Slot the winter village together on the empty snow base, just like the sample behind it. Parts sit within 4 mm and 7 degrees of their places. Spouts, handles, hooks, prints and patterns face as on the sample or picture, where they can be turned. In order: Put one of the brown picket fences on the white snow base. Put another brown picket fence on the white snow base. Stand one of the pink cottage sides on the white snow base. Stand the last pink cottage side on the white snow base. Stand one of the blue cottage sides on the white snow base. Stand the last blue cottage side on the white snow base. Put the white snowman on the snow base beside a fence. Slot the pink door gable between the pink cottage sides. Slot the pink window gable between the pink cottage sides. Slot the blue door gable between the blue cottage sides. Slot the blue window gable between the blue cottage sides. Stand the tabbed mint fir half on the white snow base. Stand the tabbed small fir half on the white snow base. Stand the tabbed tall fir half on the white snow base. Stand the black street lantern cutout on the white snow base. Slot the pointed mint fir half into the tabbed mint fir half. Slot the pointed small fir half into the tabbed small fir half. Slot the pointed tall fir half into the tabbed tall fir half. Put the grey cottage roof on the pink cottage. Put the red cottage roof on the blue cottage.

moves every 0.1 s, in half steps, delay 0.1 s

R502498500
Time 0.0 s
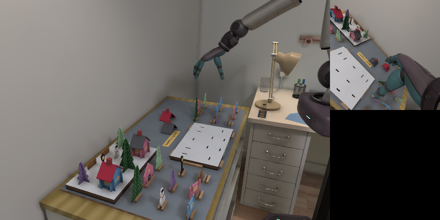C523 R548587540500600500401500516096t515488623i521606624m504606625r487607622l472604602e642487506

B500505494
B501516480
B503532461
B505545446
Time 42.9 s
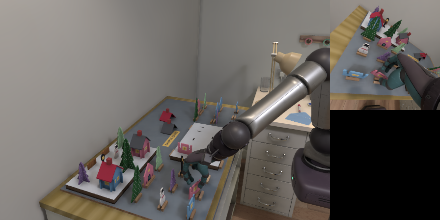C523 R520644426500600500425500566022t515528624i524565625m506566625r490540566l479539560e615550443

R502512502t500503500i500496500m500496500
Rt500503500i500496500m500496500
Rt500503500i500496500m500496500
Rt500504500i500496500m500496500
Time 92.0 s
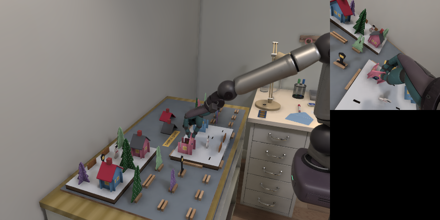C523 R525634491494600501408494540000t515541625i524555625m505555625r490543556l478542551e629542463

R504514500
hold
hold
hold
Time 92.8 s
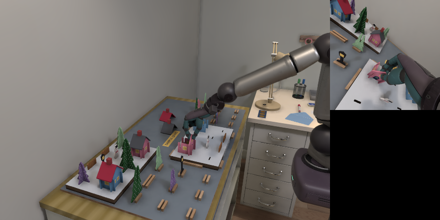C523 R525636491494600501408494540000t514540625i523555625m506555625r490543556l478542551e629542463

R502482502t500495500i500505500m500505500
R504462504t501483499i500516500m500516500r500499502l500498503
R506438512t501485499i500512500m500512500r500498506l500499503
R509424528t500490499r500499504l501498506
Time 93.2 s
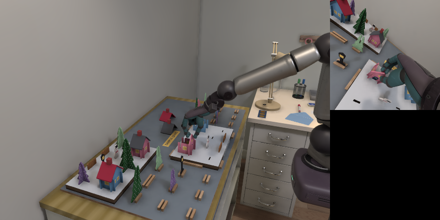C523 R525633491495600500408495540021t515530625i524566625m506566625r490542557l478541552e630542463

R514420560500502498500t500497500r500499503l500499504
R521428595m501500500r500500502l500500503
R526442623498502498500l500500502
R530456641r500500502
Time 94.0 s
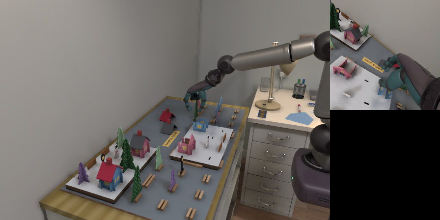C523 R531617523496600500409497541031t515524624i524570625m507570625r490541564l478540558e632541470

R533494653500502500500l501499501
R533496653500502500500r500499501
R533498653500502498500
R533502653
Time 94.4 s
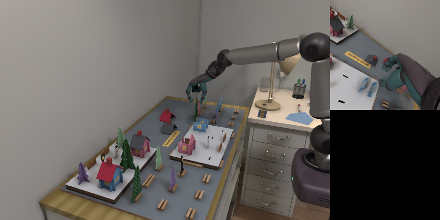C523 R535616546497600500409497542031t515524624i524570625m507570625r490540566l479539560e625544476

R533506653502502498500
R533510651
R533514651502504500500
R533520649500504500500
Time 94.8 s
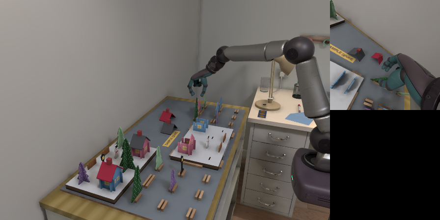C523 R540617570498600500410498543031t515524624i524570625m507570625r490540566l479539560e618549488

R531530647
R530540641500502498500
R526554623
R523562599500502498500
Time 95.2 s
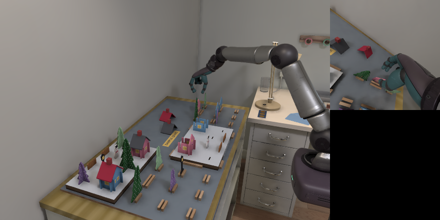C523 R544622593499600500410499544031t515524624i524570625m507570625r490540566l479539560e613557504

R516562565e482548553
R509554538500504500500
R505538518
R502520506502502500500
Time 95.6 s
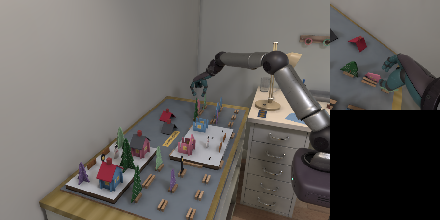C523 R547631603500600499411500545031t515524624i524570625m507570625r490540566l479539560e610566515

hold
hold
hold
hold
R500518494t500505500i500496500m500495500
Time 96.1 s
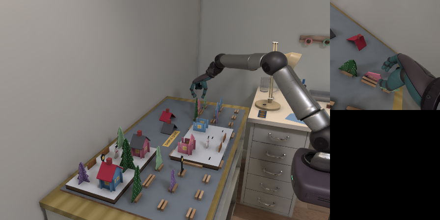C523 R547633604500600500411500546031t515524624i524570625m507570625r490540566l479539560e609567515

R498536492
R496544492t500505500i500495500m500495500
R498540494t500504500i500495500m500495500
R500524496t500504500i500495500m500495500
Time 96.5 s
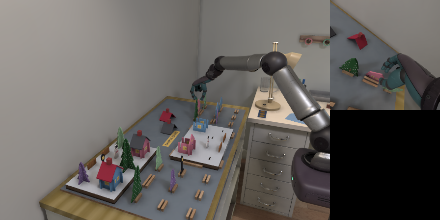C523 R546637603500600500411500546022t515528624i524566625m507565625r490540566l479539560e609567515

Rt500504500i500495500m500495500
Rt500504500i500495500m500495500
Rt500504500i500495500m500495500
Rt500504500i500495500m500495500
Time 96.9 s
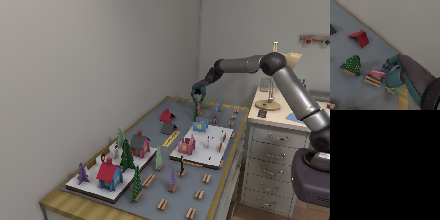C523 R546640603500600500411500546011t515533624i524560625m507559625r490540566l479539560e609567516

Rt500505500i500495500m500495500
Rt500505500i500495500m500495500
Rt500505500i500495500
Rt500506498i499497499m499498499
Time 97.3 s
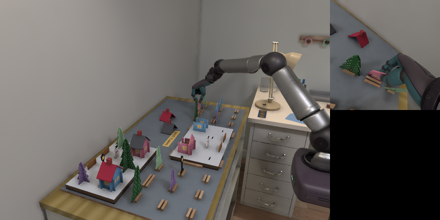C523 R546640603500600500411500546002t515537625i524554626m507553626r490540566l479539560e609567516

R500496498t501512495i498495497m499495497r500500497l500500498
R502484500t502518492i498493496m499492495l501500497
R504464500t502517493r500500497
R504436498t502517494i498491497m499491496r500500497l501500497
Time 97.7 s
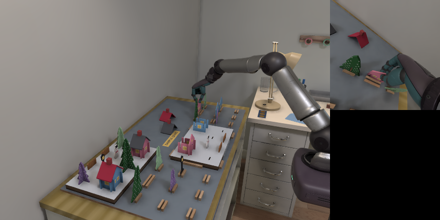C523 R546640603500600500411500546000t515539624i523553625m506553625r490540564l479539558e609567516

R502412494r500500497
R497386484r500500497l500500498
R493370472500498502500r500500497l500500498
R488362452
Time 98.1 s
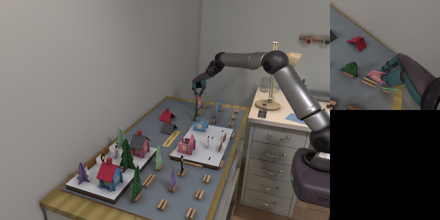C523 R546629603500600500411500546000t515539624i523553626m506552626r491540560l479539555e610565514

R484366433r499501498l500501498
R477376411
R471390393502498502500
R468410379m500492495r500501499l500501499
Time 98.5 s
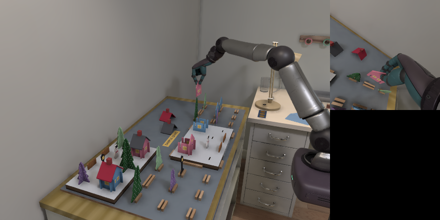C523 R544608594499600500411499545000t515539624i523553626m506552626r490540558l479540553e612559507

R466428367e519450405
R462444361e521456403
R461458355500498502500t501517494r500501499l500501499
R461472353
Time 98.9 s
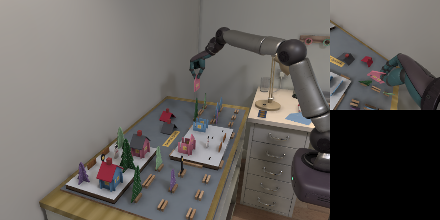C523 R538596575498600501410498544000t515539624i523553626m507552625r490541557l478541552e615551492

R461482351
R461490349500498502500r499501499
R461496349
R461504349
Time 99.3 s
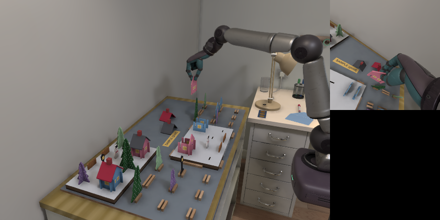C523 R531592552497600501410497544000t515539624i523553626m507552625r490542556l478542551e621545479

R461510351500498502500
R459518351
R461526353500496502500
R461538355
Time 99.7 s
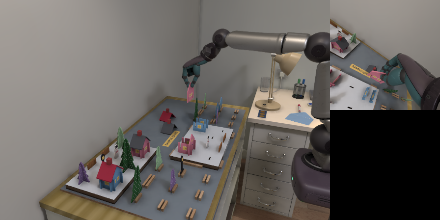C523 R525593529496600501410496543000t515539624i523553626m507552625r489542556l478542551e627543471

R464552361
R466572373502498502500
R472588387
R479598413
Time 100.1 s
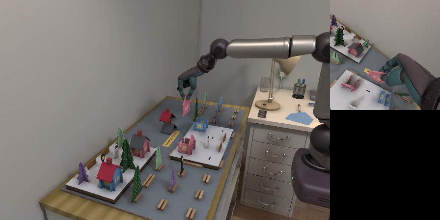C523 R519601507496600502409496542000t515539624i523553626m507552625r489542556l478542551e630542466

R486600440500498502500
R493588466
R499570484500498502500
R502544494
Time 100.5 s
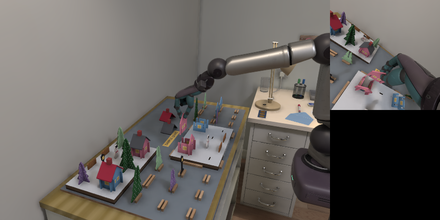C523 R515616495495600502409494541000t515539624i523553626m507552625r489542556l478542551e627543464

hold
hold
hold
hold
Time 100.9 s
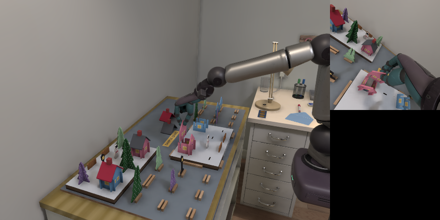C523 R515622494495600503409494541000t515539624i523553626m507552625r489542556l478542551e626543463

hold
hold
R504498502
R504498504
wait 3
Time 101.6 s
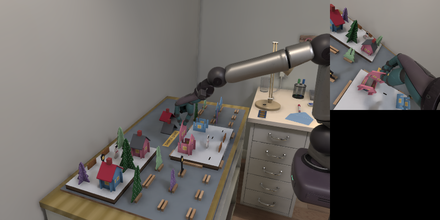C523 R515622495495600503409494541000t515539624i523553626m507552625r489542556l478542551e626543463

R502502502500496502500
R500506502500492502500
R500510502
R502512500
R502514500
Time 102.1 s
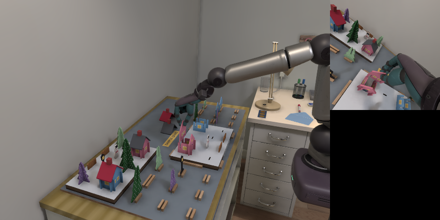C523 R515623495494600502408493538000t515539624i523553626m507552625r489542556l478542551e625543464

R504516500
R502526500
R502532500
R502528500
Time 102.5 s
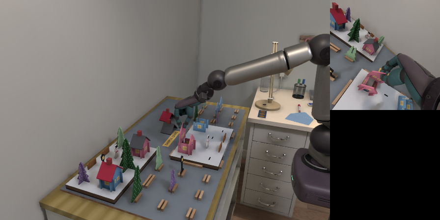C523 R515625495494600502408493537000t515539624i523553626m507552625r489542556l478542551e625543464

hold
hold
hold
hold
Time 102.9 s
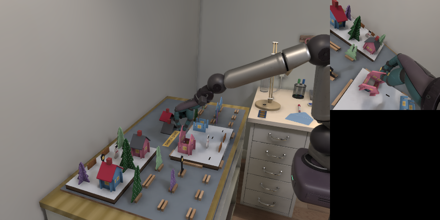C523 R515628495493600502408493537000t515539624i523553626m507552625r489542556l478542551e623544464

hold
R504510500498500502500
R504516500
R506520500498498502500
R504524498
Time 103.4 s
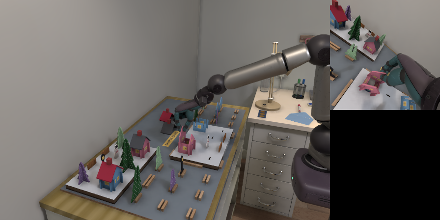C523 R515629495492600502408492538000t515539624i523553626m507552625r489542556l478542551e623544464

R504530498
R502536498
R504540500500500500500
R504542502
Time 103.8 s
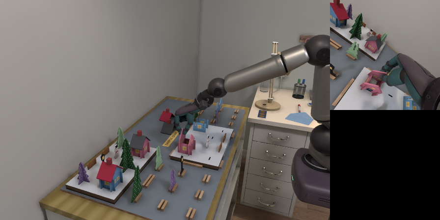C523 R515633494492600501407492537000t515539624i523553626m507552625r489542556l478542551e622544465

R504530502
hold
hold
R504506500
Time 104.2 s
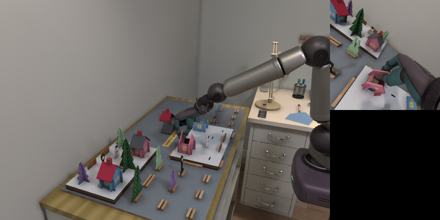C523 R515637495492600501407492537000t515539624i523553626m507552625r489542556l478542551e620545465

hold
hold
Rt503521491i498490495m499490495r500501500
R504506500t503522490
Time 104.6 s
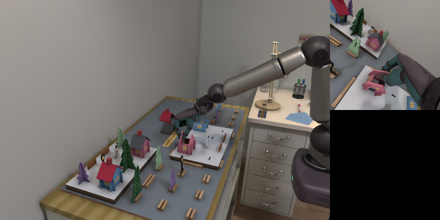C523 R515637495492600501407492537000t515539624i523553625m507552625r489542556l478542551e620545465

R504514500
R504524500t502522491m498489495
R502524500
hold
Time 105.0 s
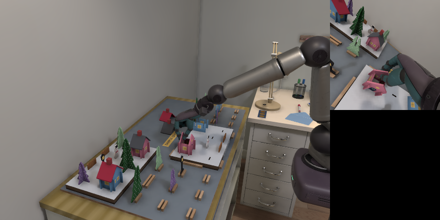C523 R515639495492600502407492537000t516539624i523553625m508552625r490543556l478542551e619545465

hold
hold
R504508500t502516494i498492497m497491496
R504504500t501506498i500497499m499497499
R504502500t500499500i500501500m501501500
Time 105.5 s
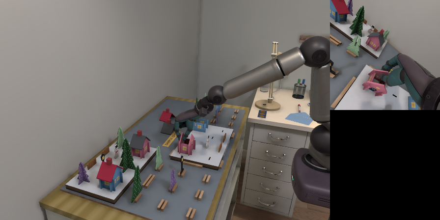C523 R515639495491600502407491537000t515539624i523553625m507552625r490543556l478542551e619545465

R504500500t500497500i500503500m501503500
Rt500495500i500505500m501505499
R502494500t500493500i500508500m500510499r500498503l501498502
R502480500t500495500i500506500m499507500r500499503l501497503
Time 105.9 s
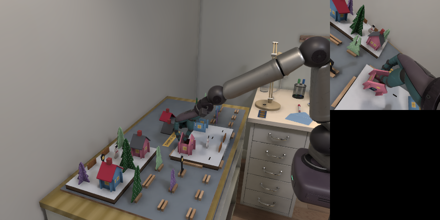C523 R515639494492600501407492537007t515535624i524557625m509556625r490543556l478542551e619545465

R502464502t500498500r500498507l500499504
R506440504m498500500r500500504l500499503
R512422514m499500500r500499503e536488497
R527418543r500500502l501500502
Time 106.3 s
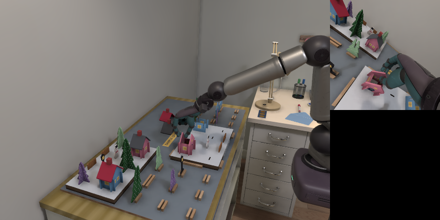C523 R515634495492600501407492537016t515532624i524562625m507562625r490541562l478539555e621544465

R546426575500502498500r500500502l501500502
R563446604r500500502
R572460620r500500502l500500502
R578474627498500498500
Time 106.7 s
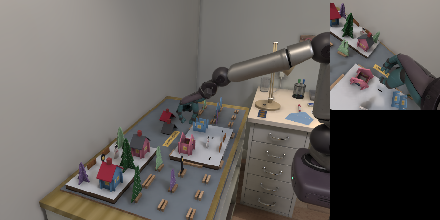C523 R522623506493600502408493538016t516532624i524562625m507562625r490541564l479539558e628542467

R580480629498500498500l500500502
R580486631498502496500r500499501
R580490631
R580494633
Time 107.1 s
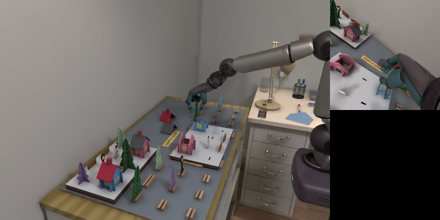C523 R533620526494600501408495538016t515532624i524562625m507562625r490540566l478539560e633541471

R580496633500502498500
R580500633
R580500631500502498500
R580502631
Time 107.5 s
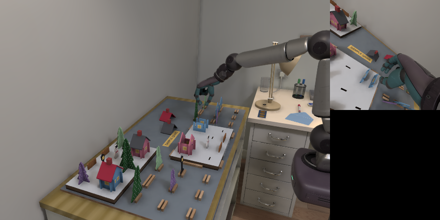C523 R545620546496600500408496539016t515532624i524562625m507562625r490540566l478539560e632542476

R580504631500500496500
R580510631
R578514630500502496500
R578522629
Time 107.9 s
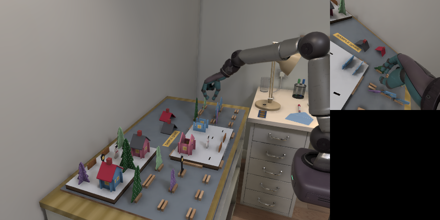C523 R557621566497600500408498539016t515532624i524562625m507562625r490540566l478539560e629544485

R576528622500502498500e476532577
R569538608
R557546592500502498500
R540550563
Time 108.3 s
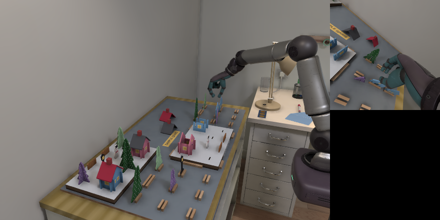C523 R568625585499600500408499540016t515532624i524562625m507562625r490540566l478539560e625549496

R527548541500502498500
R513534518
hold
hold
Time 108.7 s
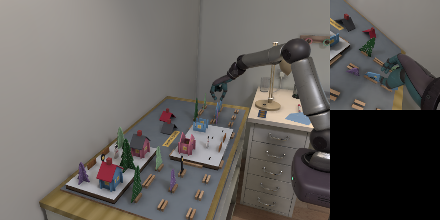C523 R572632592499600500409500541016t515532624i524562625m507562625r490540566l478539560e623552504

hold
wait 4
R500498496
hold
hold
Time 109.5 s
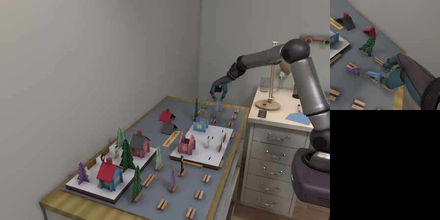C523 R572633592500600500409500541016t515532624i524562625m507562625r490540566l478539560e623553504

hold
hold
R498518496502500500500
R496536492
R496544492502498502500
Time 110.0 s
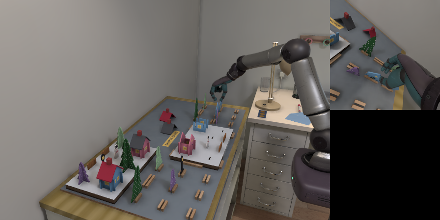C523 R572634592500600500409499541016t515532624i524562625m507562625r490540566l478539560e623553504

R498538494
hold
R502512498
hold
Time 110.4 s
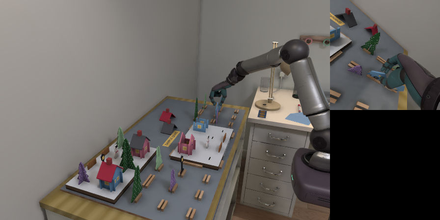C523 R572640591499600501408499540016t515532624i524562625m507562625r490540566l478539560e623553506

hold
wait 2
Rt500504500i500496500m500496500
R502500498
Ri500496500m499496500
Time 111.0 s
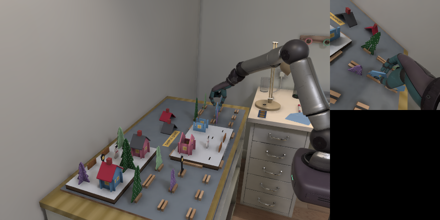C523 R571640591499600501408499540014t516532624i524561625m507562625r490540566l478539560e623554506

Rt499504500i500496500m499495500
Ri500496500
Rt500504500i500495500m500496500
Rt500504500i500495500m500496500
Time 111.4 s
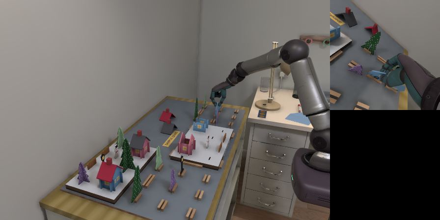C523 R572641591499600501408498540004t515537624i524556625m506556625r490540566l478539560e623554506

R500496500t500501500i500498500m501500500
R502484500500502498500t501507497i499498498m500498498r500500499l501500499
R502466500498502498500t502514495i498495497m500495497r500500497l501500497
R502438498t502517493i498493496m499493496
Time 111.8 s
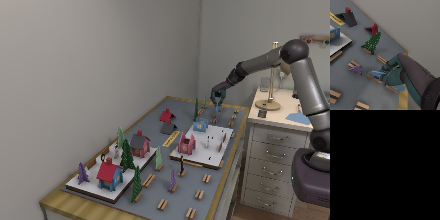C523 R572640591499600501408499540002t515538625i524554626m507554625r490540566l479539560e623554506

R500414492t502515494i498492497r500500497l501500497
R493394478500500502500m499493496r500500497l501501497
R481384457502500502500
R468388431m500493497r500500497l500500498
